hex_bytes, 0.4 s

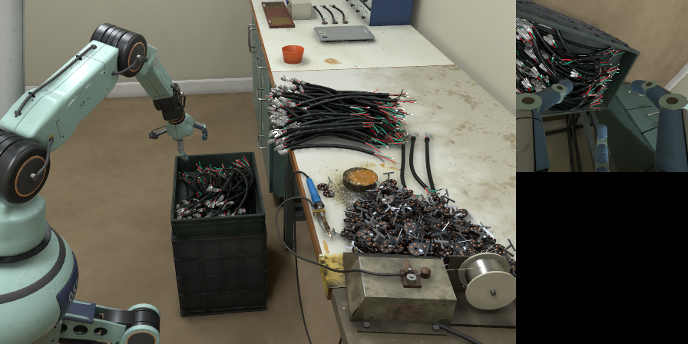R -240 838 1531, 13 88 46, 9 -47 88, 95, tips 0 -56 146, 48 28 147, -48 28 147. Camera 1411, -1 53 85, 100 1 0

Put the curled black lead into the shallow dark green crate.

done
